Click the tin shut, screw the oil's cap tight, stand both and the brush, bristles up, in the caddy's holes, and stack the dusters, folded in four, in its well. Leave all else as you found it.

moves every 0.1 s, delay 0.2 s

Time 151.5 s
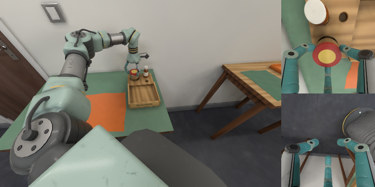C547 R632574231500600500405500532053t500465646i530517647m470517647e628540165 L488607405500600500558500419069t500540646i538478646m463477646e438540355 E537547

L499517499
L499513499
hold
Li480508495
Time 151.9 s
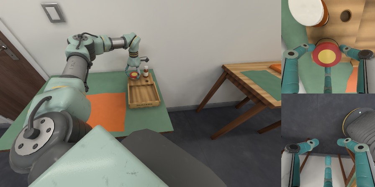C547 R632574231500600500405500532053t500465646i530517647m470517647e628540165 L488613405499600501558501419069t500540646i538478646m463477646e438543356 E537547

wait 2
Lt500492498i485506497m515506497
Lt500497499i495502499m505502499
Lt500501500i501500500m499500500
Lt500502500i502499500m498499500
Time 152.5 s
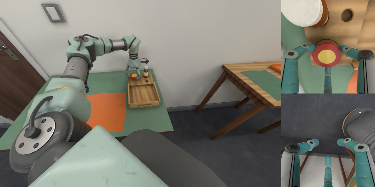C547 R632574231500600500405500532053t500465646i530517647m470517647e628540165 L488615405499600501558501419070t500540646i539477646m462477646e439544356 E537547

Lt500503500i502499500m497498500
Lt500504500i503498500m497498500
Lt500512500i508495500m492495500
Li506497500m494497500
hold
Lm499500500
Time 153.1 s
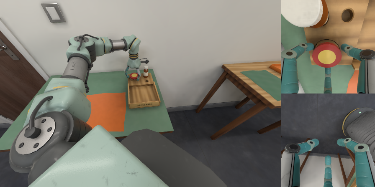C547 R632574231500600500405500532053t500465646i530517647m470517647e628540165 L488615405499600501558501419081t500546646i543475646m458474646e439544356 E537547

hold
hold
L499491499t500491500i492505500m507505500
L500481499t500487500i489506500m510507500
L500470499t500488500i489506500m510506500
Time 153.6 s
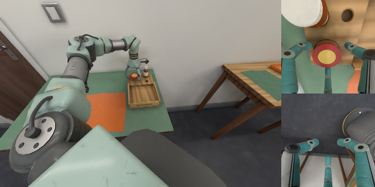C547 R632574231500600500405500532053t500465646i530517647m470517647e628540165 L488615405499600501558501419091t500553646i546473646m454473646e439544356 E537547

L499464499t500488500i490506500m510506500
L499465499t500489500i490506500m510506500
L499471499t500490500i491506500m510506500
L500481499t500495499i492505498m508505498
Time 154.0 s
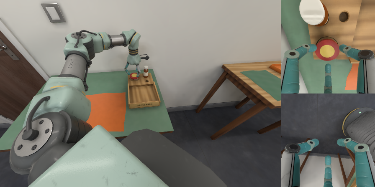C547 R632574231500600500405500532053t500465646i530517647m470517647e628540165 L488607405499600501558501419062t500538646i534480646m465480647e438541355 E537547

L500489499t500498500i498501500m502501500
Lt500496499i494503498m506503498
Lt500489497i487508495m514508495
Lt500499500i497501500m503502500
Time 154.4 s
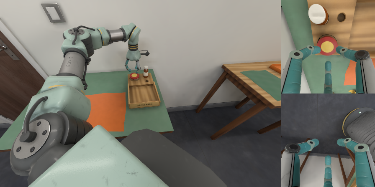C547 R632574231500600500405500532053t500465646i530517647m470517647e628540165 L488601405499600501558501419045t500531646i526485646m473485646e438537355 E537547

Lt500494499i493504498m507504498
Lt500506502i508495503m492495503 B500500501
Li507496503 B499501511
Lt500506502i507496503 B499501528
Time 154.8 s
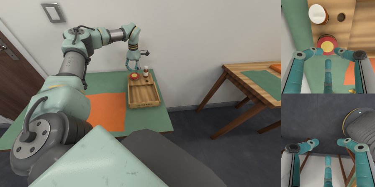C547 R632574231500600500405500532053t500465646i530517647m470517647e628540165 L488601405499600501558501419029t500524645i519489644m481489644e438537355 E537547

Lm497498501 B498502544
B498502548
B498502541
B499502525
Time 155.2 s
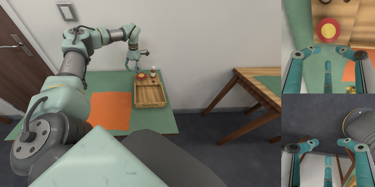C547 R631574231500600500405500532053t500465646i530517647m470517647e627540162 L488601405499600501558501419044t500530647i525485647m474485646e441537356 E537547

hold
hold
B500500500
E510500
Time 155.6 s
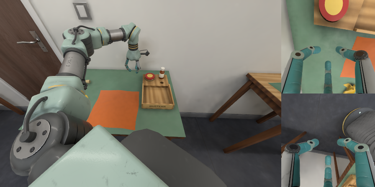C547 R632574231500600500405500532053t500465646i530517647m470517647e628540165 L489601405500600500558501419044t500530647i525485647m474485646e438537355 E537547

E535500
E569500
E598500
E612500
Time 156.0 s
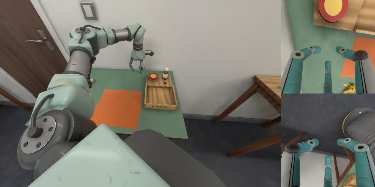C547 R631574221500600500408500538053t500465646i530517647m470517647e623540156 L501601405499600501552501415044t500530647i525485647m474485646e447537359 E541547

E605500
E578500
hold
hold
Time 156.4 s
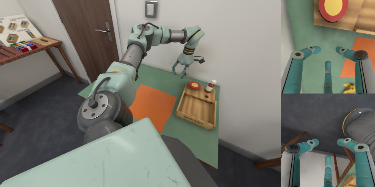C547 R615574166500600500433500574053t500465646i530517647m470517647e579540110 L575601388500600501511501401044t500530647i525485647m474485646e507537369 E567547

hold
hold
hold
hold
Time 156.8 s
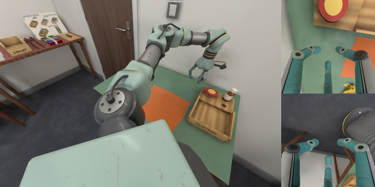C547 R607574154500600500441500581053t500465646i530517647m470517647e566540102 L591601379500600501500501400044t500530647i525485647m474485646e522537367 E573547

hold
L489498506500497500500
L478498513500493500500
L462497523500487500500
L450497531500483499500
L441497536500480500500
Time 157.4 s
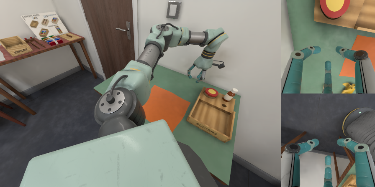C547 R607574154500600500441500581053t500465646i530517647m470517647e566540102 L588600381500600501504501400044t500530647i525485647m474485646e520537368 E573547

L437498539500479500500
L435500540500478500500
L435502540500478500500
L435504540500477500500
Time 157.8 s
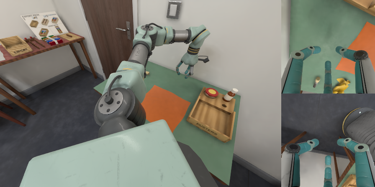C547 R607574154500600500441500581053t500465646i530517647m470517647e566540102 L571600392500600501525501403044t500530647i525485647m474485646e505538373 E573547

L435506539500478500500
L435508539500478500500
L435510539500478500500
L436512539500478500500
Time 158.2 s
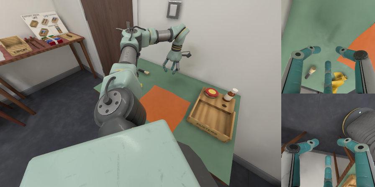C547 R607574154500600500441500581053t500465646i530517647m470517647e566540102 L551602405500600501547500412044t500530647i525485647m474485646e489542375 E573547

L437514539500478500500
L439515537500479500500
L442516535500480501500
L452513528500484501500
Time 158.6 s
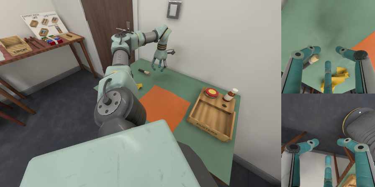C547 R607574154500600500441500581053t500465646i530517647m470517647e566540102 L532606417501600500567500425044t500530647i525485647m474485646e477547374 E573547

L463509522500488500500
L477505513501492500500
hold
hold
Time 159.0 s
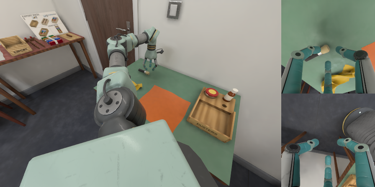C547 R607574154500600500441500581053t500465646i530517647m470517647e566540102 L518610426500600500578500438044t500530647i525485647m474485646e471549374 E573547

hold
L499498499500500500500
hold
hold
L500506497500501500500
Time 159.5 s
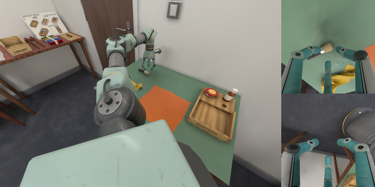C547 R607574154500600500441500581053t500465646i530517647m470517647e566540102 L516611427500600500580500440044t500530647i525485647m474485646e470550373 E573547

L500515496500502500500
L500523496
L500526496500502500500
L500524497
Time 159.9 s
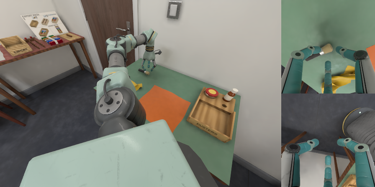C547 R607574154500600500441500581053t500465646i530517647m470517647e566540102 L516613427500600500579500439044t500530647i525485647m474485646e470550373 E573547

L500521498
L499514499
hold
hold
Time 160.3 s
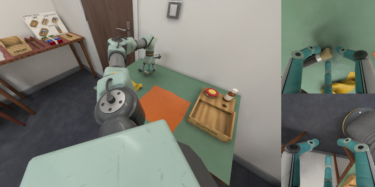C547 R607574154500600500441500581053t500465646i530517647m470517647e566540102 L516621426500600500579500438044t500530647i525485647m474485646e470551373 E573547

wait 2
Lt500499500i499501500m501501500
Li498501500
hold
Lt500499501i498501500
Lt500499501i498501500m501501501
Lt500498500m501501500
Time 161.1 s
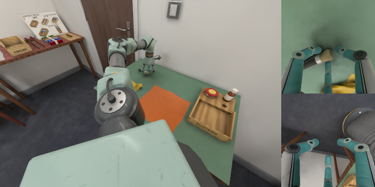C547 R607574154500600500441500581053t500465646i530517647m470517647e566540102 L516623426500600500579500438041t500529647i523486647m475486646e471551374 E573547

Lt500497500i498501500
Lt500497500i498501500m502501500
Lt500497499
Lt500496499i498501499
Li498502499m502501500
Lm502501500
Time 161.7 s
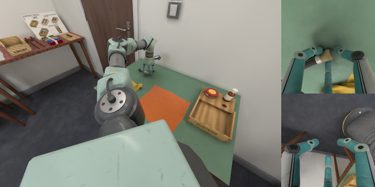C547 R607574154500600500441500581053t500465646i530517647m470517647e566540102 L516623426500600500579500438035t500525647i521488647m477487647e471551374 E573547

Li498501500m502501500
Lm502501499
Li498501500m503501499
Li497501499
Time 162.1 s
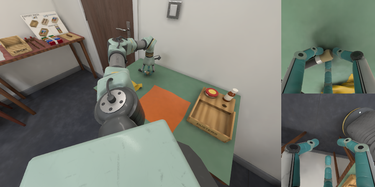C547 R607574154500600500441500581053t500465646i530517647m470517647e566540102 L516623426500600500579500438030t500522646i520489646m479488647e471551374 E573547

Lm503501499
hold
L499497499
L498489500501500502500
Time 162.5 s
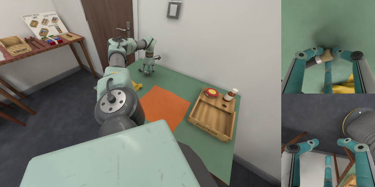C547 R607574154500600500441500581053t500465646i530517647m470517647e566540102 L516623426500600500579500438029t500522646i519490646m479488646e471551373 E573547

L496481502503500503500
L494473504504500505500
L491469505505500507500
L488468508506500508500
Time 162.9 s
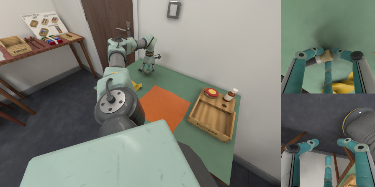C547 R607574154500600500441500581053t500465646i530517647m470517647e566540102 L515620427498600502579502438029t500522646i519490646m479488646e470551373 E573547

L484470511507499509500
L480475514507499509500
L477480516507500509500
L477486516506500508500
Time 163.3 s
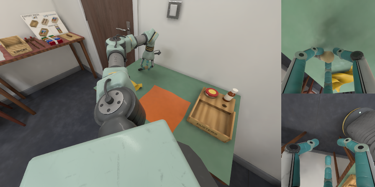C547 R607574154500600500441500581053t500465646i530517647m470517647e566540102 L511611430490599508578513439029t500522646i519490646m480489646e470550373 E573547

L479490514505500507500
L486494509
L492496505
hold
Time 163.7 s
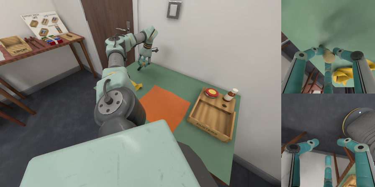C547 R607574154500600500441500581053t500465646i530517647m470517647e566540102 L504607435482597514577523440027t500523646i518490646m481489646e469550373 E573547

hold
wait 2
L498498499t500495500i498501501m502502501
L497498500
L496497501t500501500i500500501m499499501
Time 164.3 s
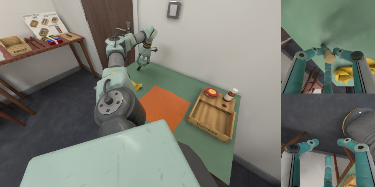C547 R607574154500600500441500581053t500465646i530517647m470517647e566540102 L503606436481597515576525440027t500523646i517490645m481489646e470550373 E573547

Lt500497498i495503497m506503497
L497498501t500492496i489507494m512507494
L498498500501500500500t500487494i485509491m516509491
Li486507492
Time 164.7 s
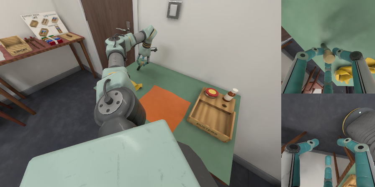C547 R607574154500600500441500581053t500465646i530517647m470517647e566540102 L502606437480597515576525440026t500521647i517490646m481489647e469550373 E573547

hold
Lm514508493
hold
hold
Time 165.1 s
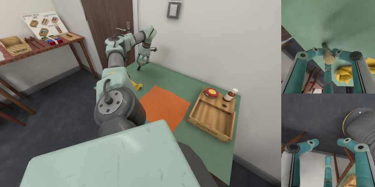C547 R607574154500600500441500581053t500465646i530517647m470517647e566540102 L502606437480597516576525440022t500519645i516492645m483490646e469550373 E573547

hold
L500498498
hold
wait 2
E498500
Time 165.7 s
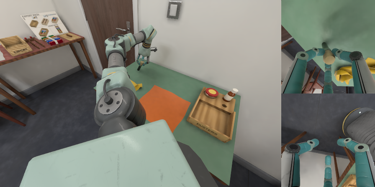C547 R607574154500600500441500581053t500465646i530517647m470517647e566540102 L502606437480597516576525440022t500519645i515491645m483490646e469550373 E573547

E482500
E453500
E418500
E389500
E372500
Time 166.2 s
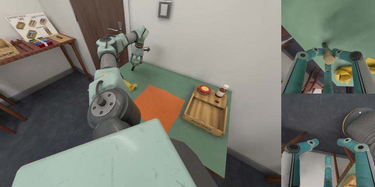C547 R615574165500600500433500574053t500465646i530517647m470517647e579540110 L481606436479597514582525449022t500519645i515491645m483490646e455550369 E567547

E372500
Li486506493 E388500
E419500
hold
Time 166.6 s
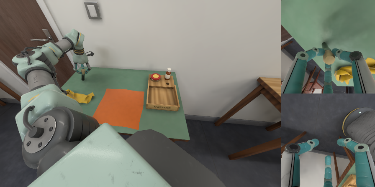C547 R632574231500600500405500532053t500465646i530517647m470517647e629540165 L382606400475597501597525496022t500519645i515491645m483490646e392550329 E537547

hold
hold
hold
hold
